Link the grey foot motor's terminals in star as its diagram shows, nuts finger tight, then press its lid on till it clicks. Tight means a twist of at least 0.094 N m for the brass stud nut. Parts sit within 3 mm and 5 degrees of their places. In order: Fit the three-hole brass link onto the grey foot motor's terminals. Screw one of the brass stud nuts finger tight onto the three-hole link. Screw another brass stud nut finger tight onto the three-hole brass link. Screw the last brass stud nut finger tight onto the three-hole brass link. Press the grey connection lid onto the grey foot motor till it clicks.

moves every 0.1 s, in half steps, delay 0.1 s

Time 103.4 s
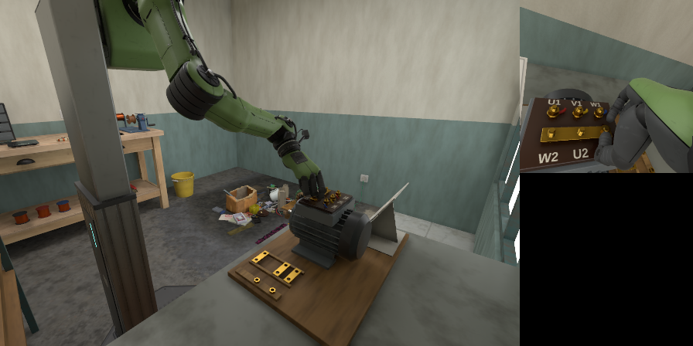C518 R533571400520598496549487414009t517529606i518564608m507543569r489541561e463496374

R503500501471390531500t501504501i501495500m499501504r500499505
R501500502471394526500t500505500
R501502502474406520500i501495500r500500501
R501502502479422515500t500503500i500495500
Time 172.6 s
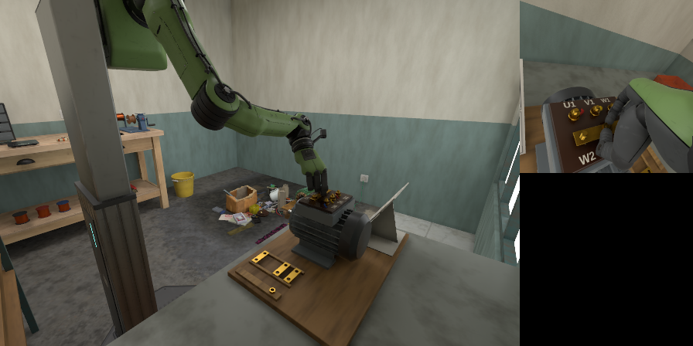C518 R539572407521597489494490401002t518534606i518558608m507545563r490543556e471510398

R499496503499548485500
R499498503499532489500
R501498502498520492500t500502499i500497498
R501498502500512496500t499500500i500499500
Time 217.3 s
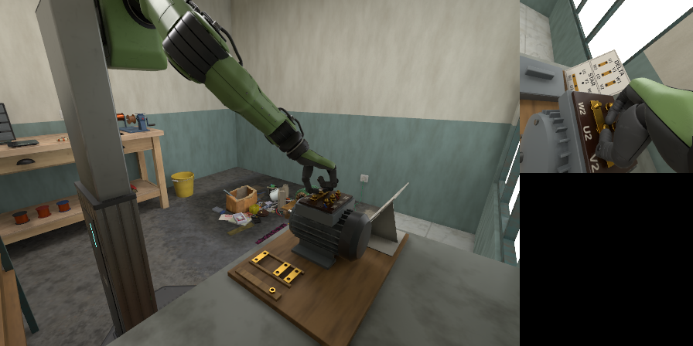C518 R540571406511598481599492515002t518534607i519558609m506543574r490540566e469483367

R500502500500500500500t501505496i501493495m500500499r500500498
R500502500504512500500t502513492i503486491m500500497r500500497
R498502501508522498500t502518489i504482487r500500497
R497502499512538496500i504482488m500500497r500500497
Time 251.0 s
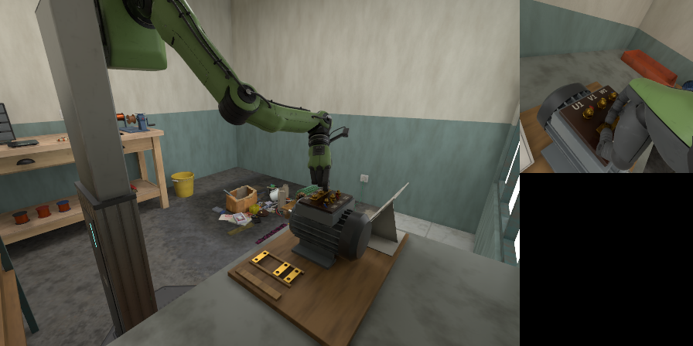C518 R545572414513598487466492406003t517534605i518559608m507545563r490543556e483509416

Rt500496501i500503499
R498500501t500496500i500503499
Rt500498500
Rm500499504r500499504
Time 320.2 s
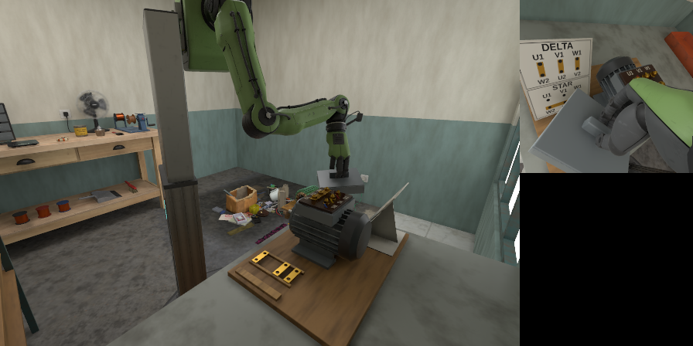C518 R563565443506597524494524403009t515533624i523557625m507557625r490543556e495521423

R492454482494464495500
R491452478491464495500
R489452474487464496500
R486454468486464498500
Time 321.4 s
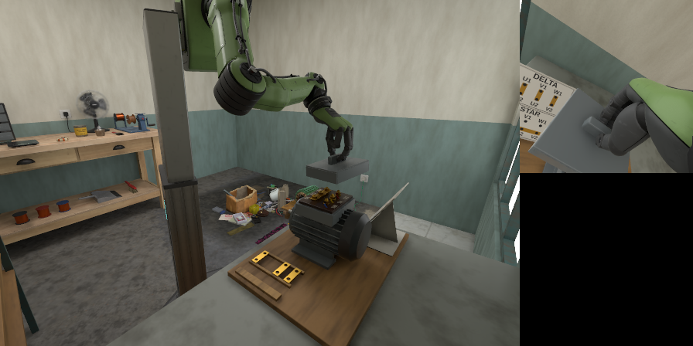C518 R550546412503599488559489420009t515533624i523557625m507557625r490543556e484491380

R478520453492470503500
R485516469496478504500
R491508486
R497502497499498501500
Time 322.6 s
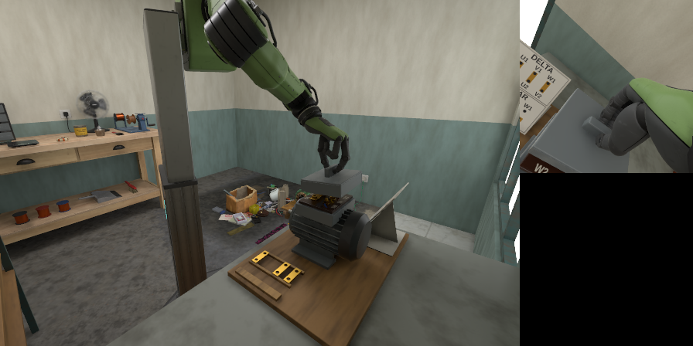C518 R544551404501599484573489433009t515533624i523557625m507557625r490543556e484479373

R496520504504500504500
R500524503504500504500
R500524500
R500524500503500503500
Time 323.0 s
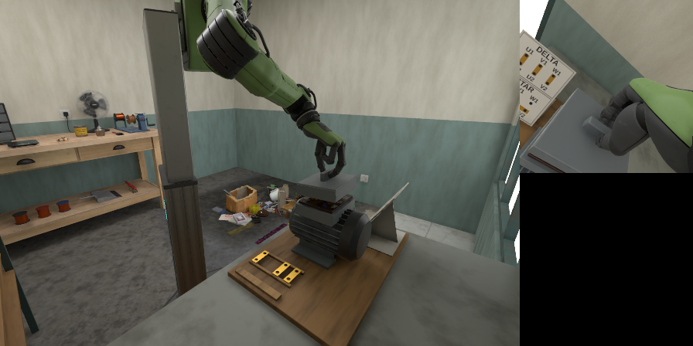C518 R543555405498599486573493433009t515533624i523557625m507557625r490543556e481483375

R500520500503500503500
R501516501
R501512501501500501500
R500508500
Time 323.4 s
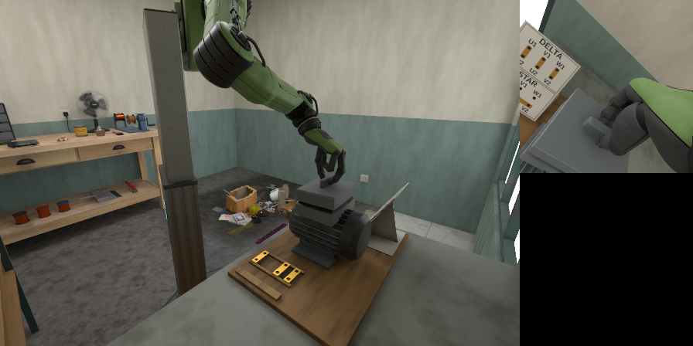C518 R543559405496599488574495432009t515533624i523557625m507557625r490543556e479486376

R499508501501502501500
R499506501
hold
R500500500
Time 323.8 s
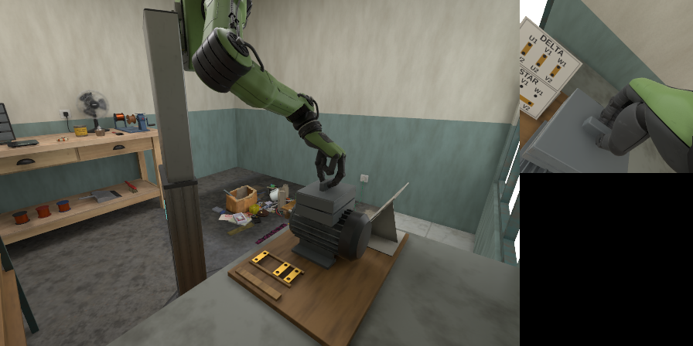C518 R543561405495599489573496432009t515533624i523557625m507557625r490543556e478488377

Rt503515495i498490496
hold
Rt503519493i498488495m499492496
R500506500t504530487i497483492m499487493
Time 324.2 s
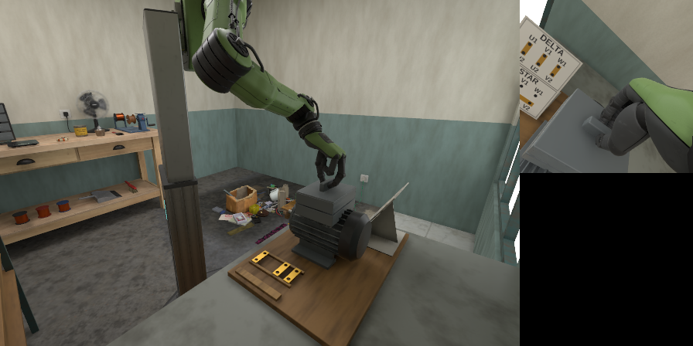C518 R543561405495599489573496432009t516533624i523557625m507557625r490543556e478488377

R500512500501500501500t505533485i497481491m499485492
R500516500
R500522500503500503500
R501526501t503533484i491485494m497485492
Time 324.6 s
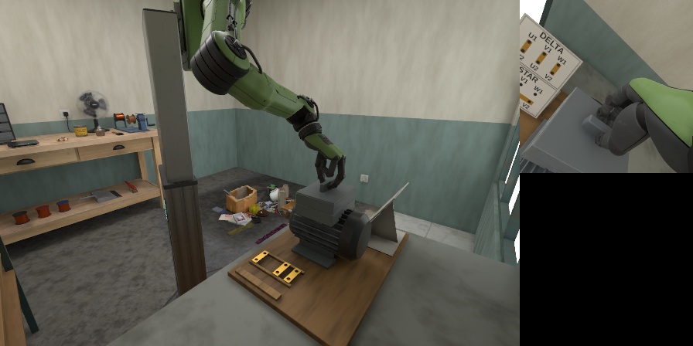C518 R543562404494599489573497431007t517534623i530556624m508557624r490543556e478489378

R504528501503498503500
R504530498
R501532493502500504500t506531485i495482493
R506502497500500500500
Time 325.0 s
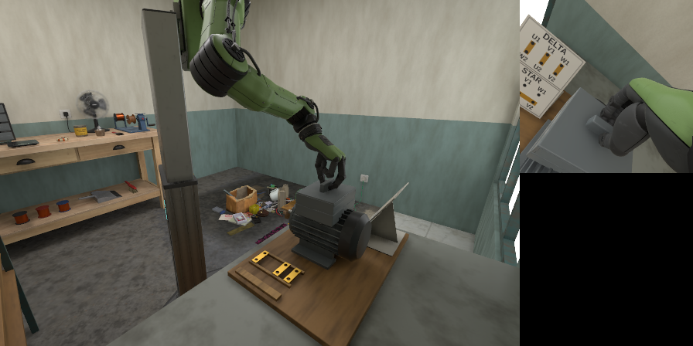C518 R543563406495599491573497432007t512536623i524558625m509559624r490543556e477490379

R506502497
hold
hold
hold
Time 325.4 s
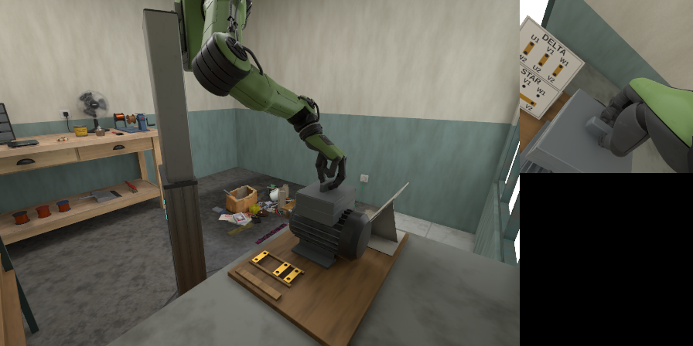C518 R544563405495599490573497432008t512534623i523557625m508557625r490543556e478489378

R501500499499498501500t507534484m497485492
R500496497
hold
R500498497
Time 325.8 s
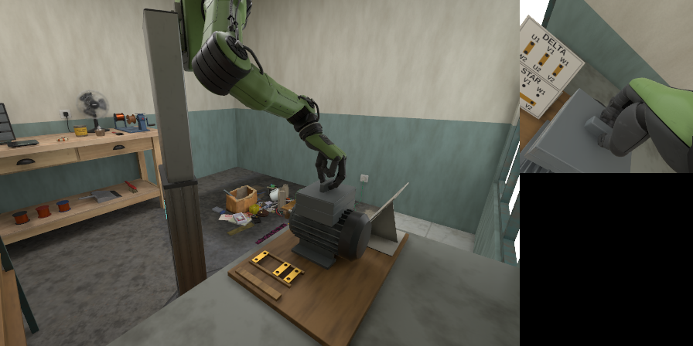C518 R544562405495599490573497432008t513534623i523557625m509557625r490543556e478489378

hold
hold
R501502499499500501500t503518494i499492497m498492497
R501504499t499500500i499500500m499500500
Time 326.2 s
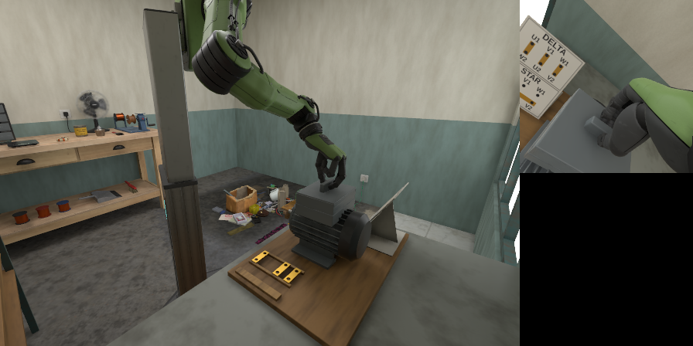C518 R544562405495599490573497432008t513534623i523557625m509557625r490543556e478489378

R501504499t500499500i500502500m500502500
Rt500498500i500503500m501503500
R503494500t500497500i500503500m501503500
R501480501497500497500t500500499i500501500m500501499
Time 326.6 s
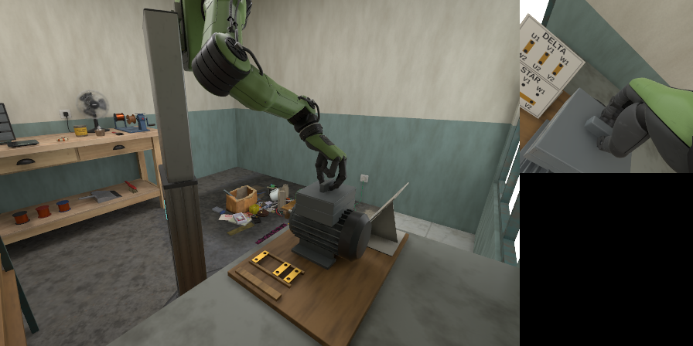C518 R544562405494599489573497432015t513530624i523560625m510561625r490543556e478489378

R500460500496498496500t501492500i500510500m500509500r500499503
R499446501493498493500t502483500i500514500m500516500r500499505
R499432501490498491500t502478501i501520501m499521501r500499505
R497424503488498489500t501485501i500517500m499516500r500499505
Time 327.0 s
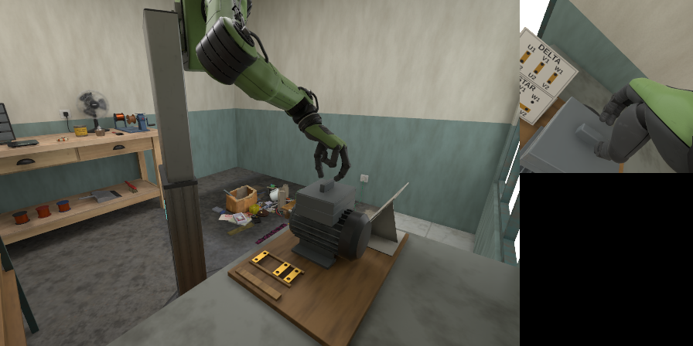C518 R544552405499599485574490433046t514515624i523575626m509577625r490542560e483481374

R497428503487498491500m497509500r500499505
R497440503488500492500t500499500r500499504
R499464501i500501500
hold
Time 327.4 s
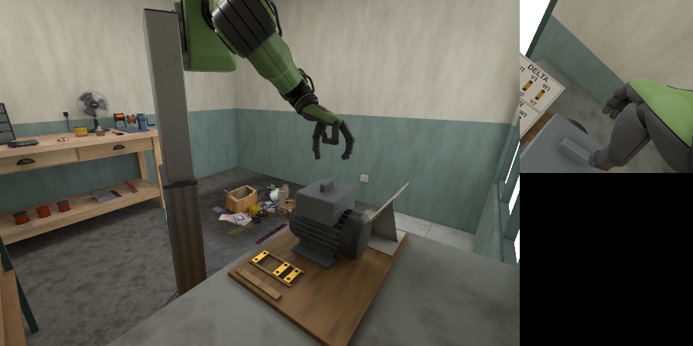C518 R544540405505597477573481435062t514508624i523585625m506585625r490540566e490472371

hold
hold
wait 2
R501500499
hold
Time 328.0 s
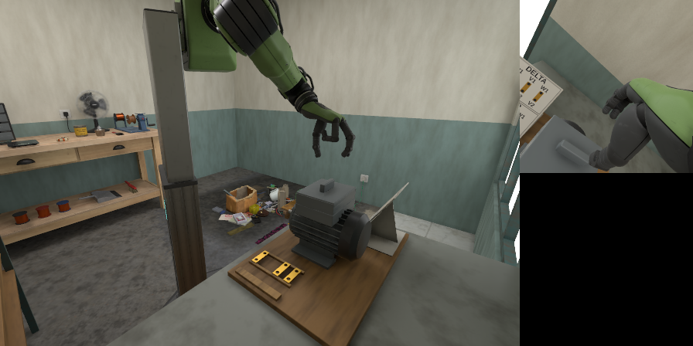C518 R544540405505597477573481435062t514508624i523585625m506585625r490540566e490472371

R500500500
hold
R500500500
hold
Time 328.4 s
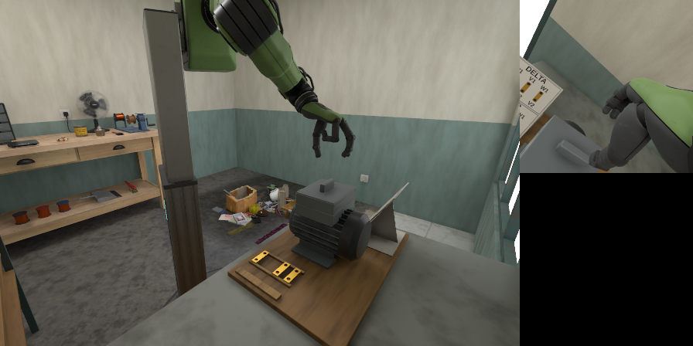C518 R544540405505597477573481435062t514508624i523585625m506585625r490540566e490472371

hold
hold
hold
hold
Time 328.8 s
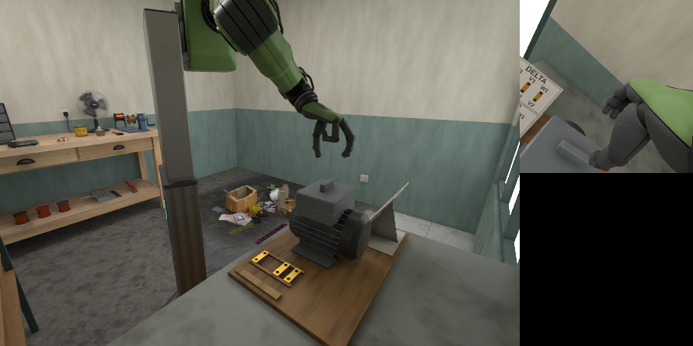C518 R544540405505597477573481435062t514508624i523585625m506585625r490540566e490472371

hold
hold
hold
hold
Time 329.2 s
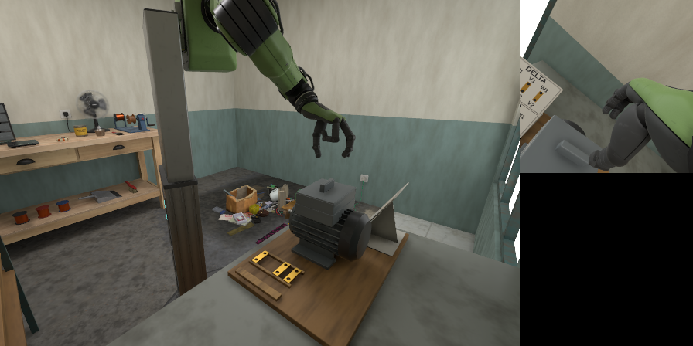C518 R544540405505597477573481435062t514508624i523585625m506585625r490540566e490472371

done
